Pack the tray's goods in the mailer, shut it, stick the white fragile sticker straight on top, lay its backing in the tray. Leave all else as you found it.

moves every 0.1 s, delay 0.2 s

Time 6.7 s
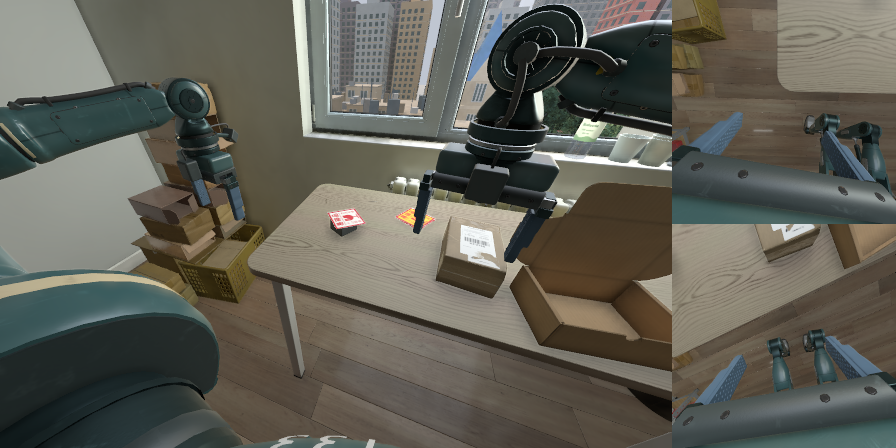C535 R544552311500600500585500448110e594511257 L434565357499600499585500448110e389522299 E531535

hold
E490501
E465503
E431506
E401508
E384509
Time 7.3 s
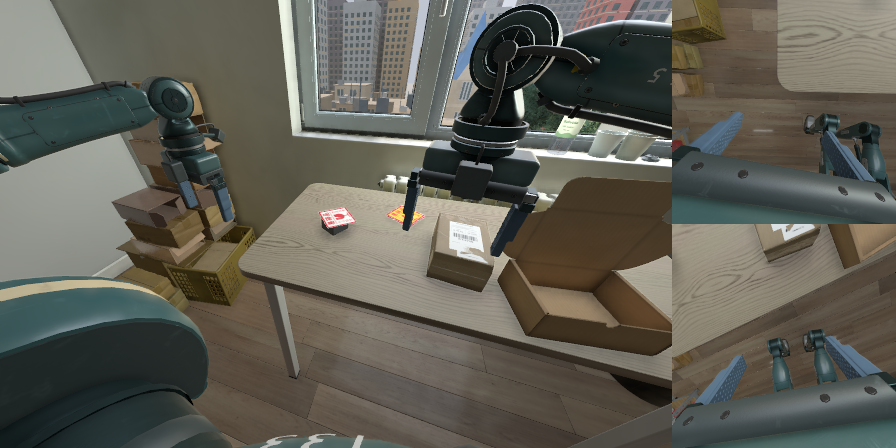C535 R537552315500600500589500454110e591511264 L425565352499600499589500455110e384521290 E527535

E386509
E407508
E441505
hold
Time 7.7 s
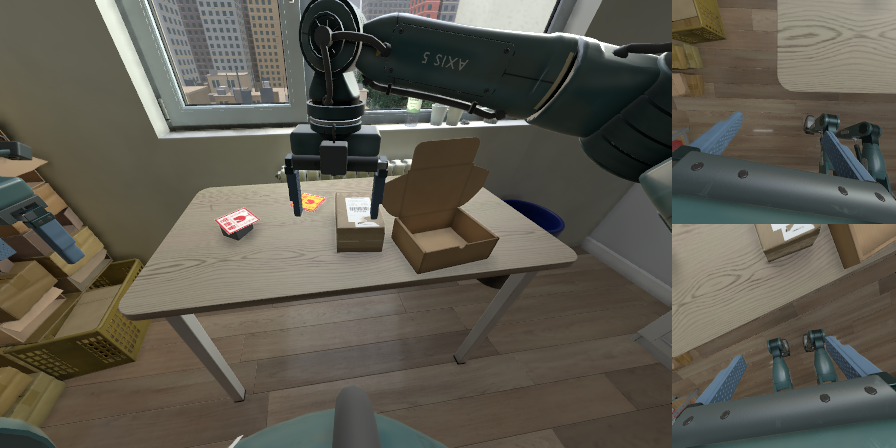C537 R499551323500600500600500494110e569510298 L381564312500600499600500494110e368521239 E504537

hold
hold
hold
hold
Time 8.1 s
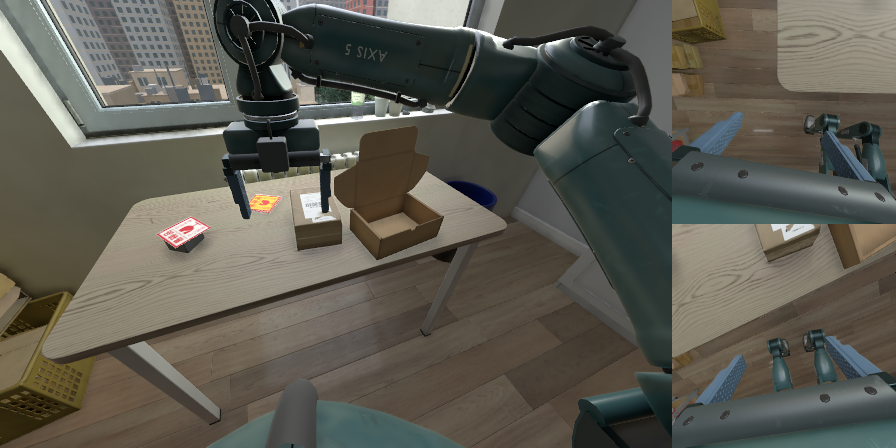C538 R479551321500600500599500514110e553509310 L366564286500600499599500514110e368520212 E492538

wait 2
B502498502
B504494506
B507489511
B511484515
B514480518
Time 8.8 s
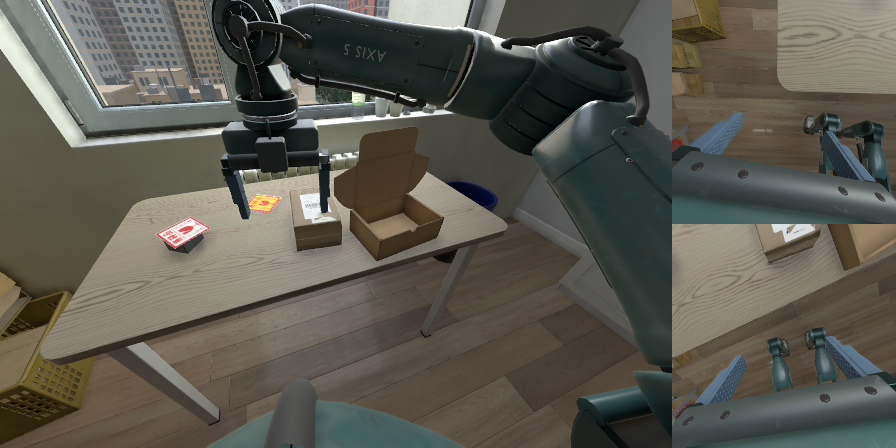C538 R479551321500600500599500514110e553509310 L366564286500600499599500514110e367520212 E492538

B517477522
B519473526
B521470529
B523467531
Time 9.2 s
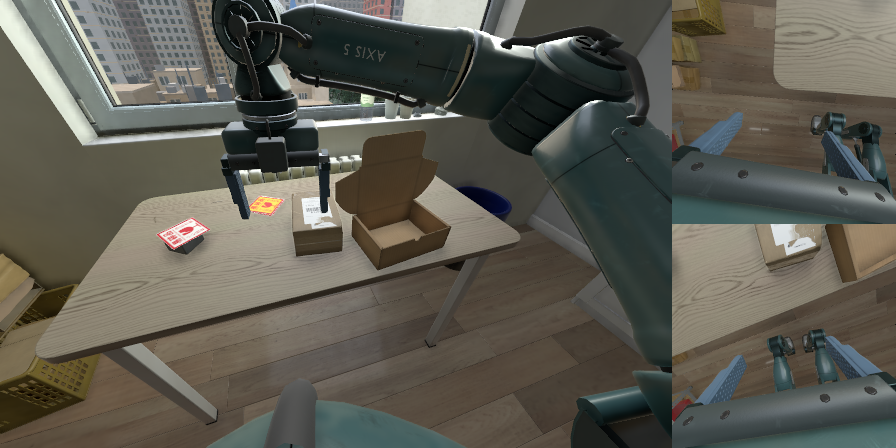C538 R479551321500600500599500514110e552509309 L366564286500600499599500514110e366520212 E492538

B525466533
B527464534
B527463536
B527462536
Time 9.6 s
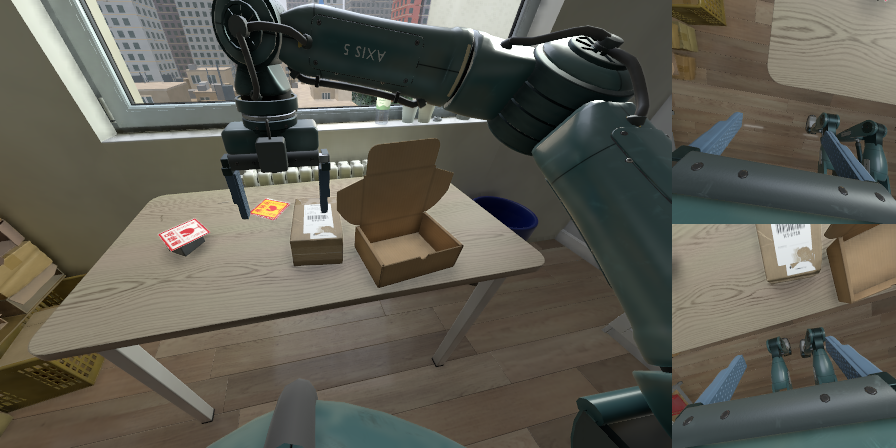C538 R479551321500600500599500514110e553509311 L366564286500600499599500514110e368520212 E492538

B527463537
B527464535
B527464535
B525466533
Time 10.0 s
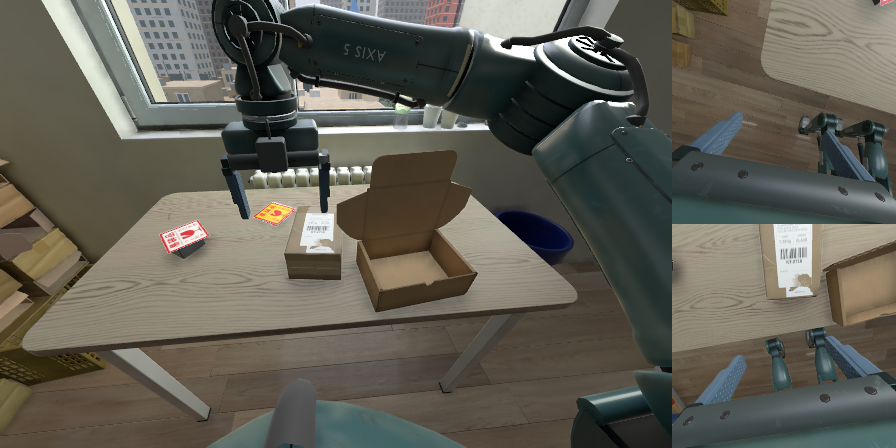C538 R479551321500600500599500514110e552509308 L366564286500600499599500514110e366520212 E492538

B523468531
B520471527
B518474525
B516477522
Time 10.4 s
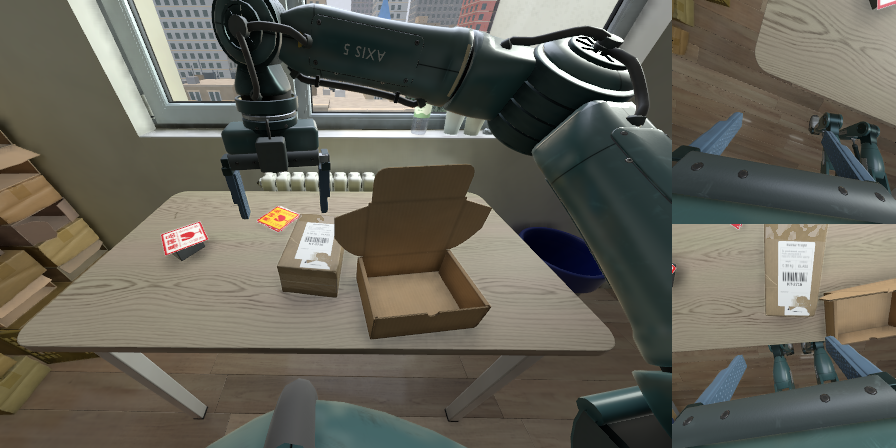C538 R479551321500600500599500514110e552509309 L366564286500600499599500514110e366520212 E492538

B514481518
B511485514
B507490510
B503495506
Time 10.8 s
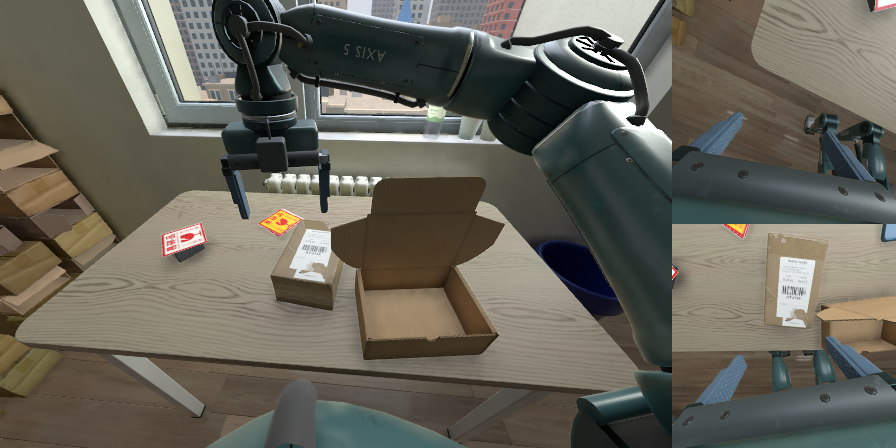C538 R479551321500600500599500514110e553509310 L366564286500600499599500514110e368520212 E492538

hold
hold
hold
hold
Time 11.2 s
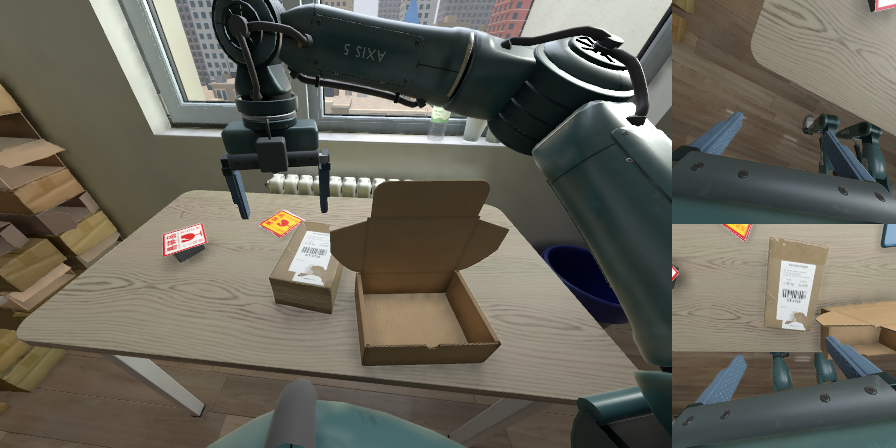C538 R479551321500600500599500514110e553509311 L366564286500600499599500514110e368520212 E492538

R517505514500502500497
R533510528500504500500
R541513535500504500500
R540513534500504500500
R540513533500504500500
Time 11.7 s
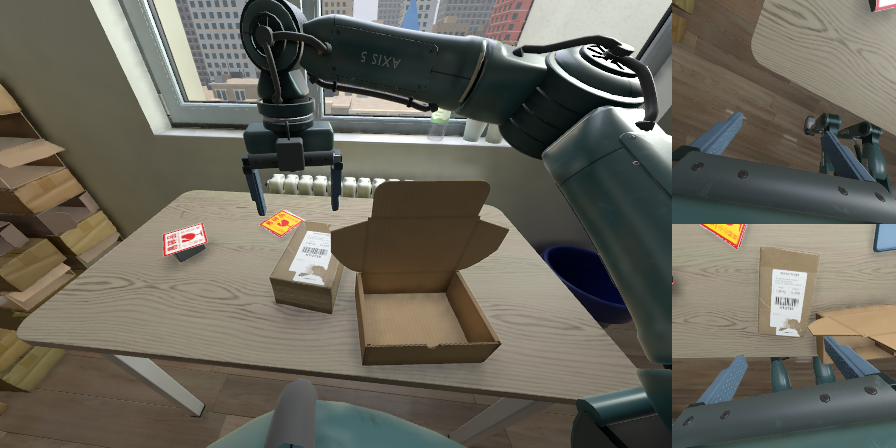C538 R486553327500600500599500511107e559511311 L366564286500600499599500514110e368520212 E492538

R540513534500505500500
R541513534500505500500
R541513532500505500500e523506496
R542514529500504499500e523507495
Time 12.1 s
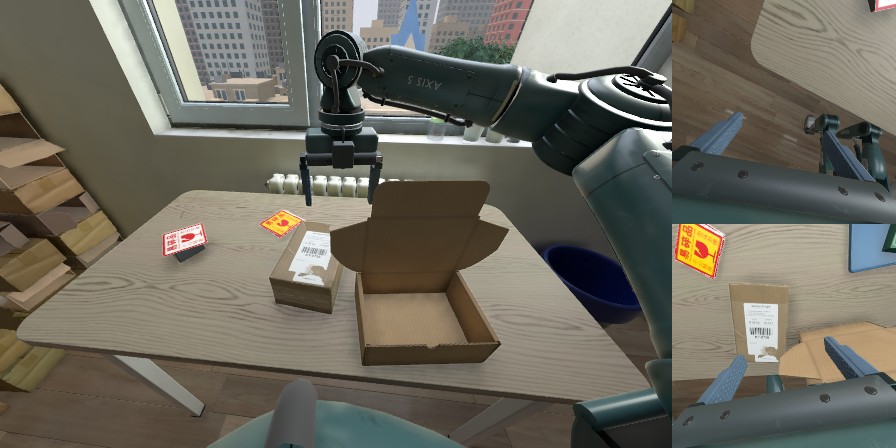C538 R503558341500600500600500505107e571517312 L366564286500600499599500514110e368520212 E492538

R542514526501504499500
R545517524500505500500
R546517522500506500500
R546517520500506500500
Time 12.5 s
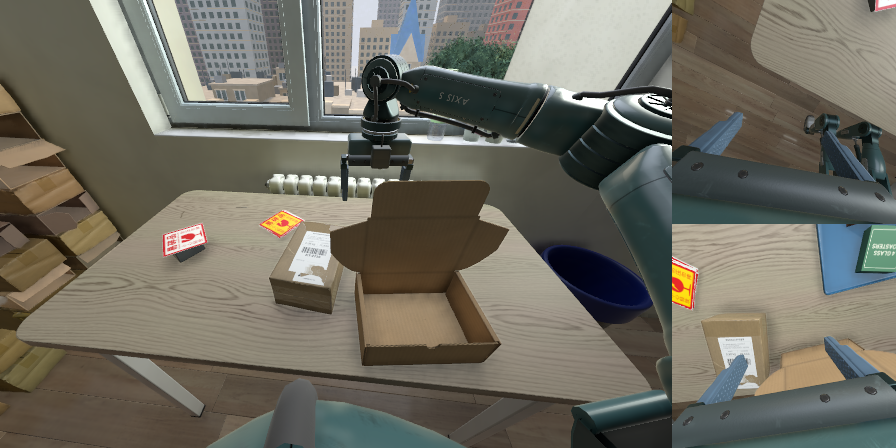C538 R519564353500600500600500500107e581521310 L366564286500600499599500514110e368520212 E492538

R547517519501505500500
R547518518500505500500
R548518519500505499500
R546518519500505500500
